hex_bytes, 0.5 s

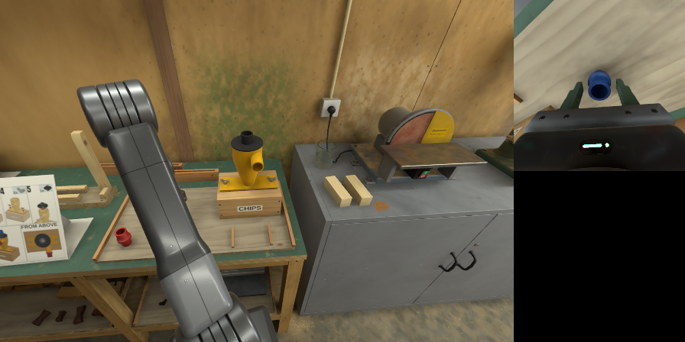R -315 663 598, 0 100 0, -93 0 37, 62. Base. Camera 729, 0 61 80, 100 0 0

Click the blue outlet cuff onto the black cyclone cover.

8097FE80B800800800CC9800800800
